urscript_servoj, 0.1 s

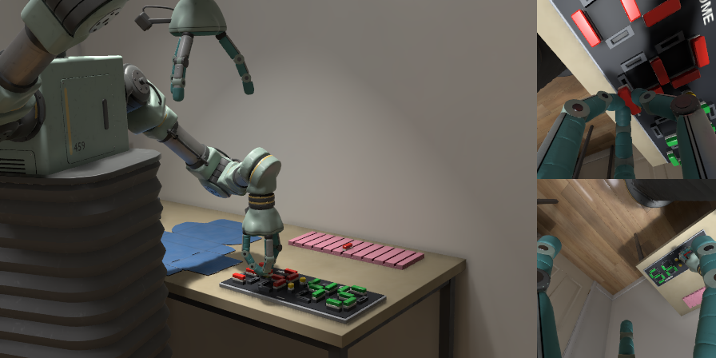R joints 119 23 -78 103 -106 133 129, 383 -66 506, 0 0 -100, 0 100 0, 142, tips 0 -82 147, 71 41 147, -71 41 147. L joints 22 44 -36 124 103 -137 -7, 357 263 66, 0 0 -100, 34 94 0, 5, tips 0 14 145, 4 -7 143, -5 -7 143. Torso joints 457. Base. Camera 898 -1109 590, -35 91 -21, 94 35 -3
servoj([2.0786, 0.3928, -1.3572, 1.7954, -1.8566, 2.3169, 2.2492]) # right
rq_move(0) # right
set_thumb([0.000, -0.082, 0.147]) # right
set_index([0.071, 0.041, 0.147]) # right
set_middle([-0.071, 0.041, 0.147]) # right
servoj([0.3819, 0.7727, -0.6309, 2.1681, 1.7993, -2.3997, -0.1151]) # left
rq_move(246) # left
set_thumb([0.000, 0.014, 0.145]) # left
set_index([0.004, -0.007, 0.143]) # left
set_middle([-0.005, -0.007, 0.143]) # left
set_torso([0.457])
set_base([0.000, 0.000, 0.0000])

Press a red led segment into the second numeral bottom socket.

servoj([0.3691, 0.7620, -0.6232, 2.1639, 1.7901, -2.3983, -0.1326]) # left
rq_move(177) # left
set_thumb([0.000, -0.022, 0.118]) # left
set_index([-0.030, 0.018, 0.102]) # left
set_middle([0.028, 0.016, 0.105]) # left
set_base([0.000, 0.000, -0.0005])
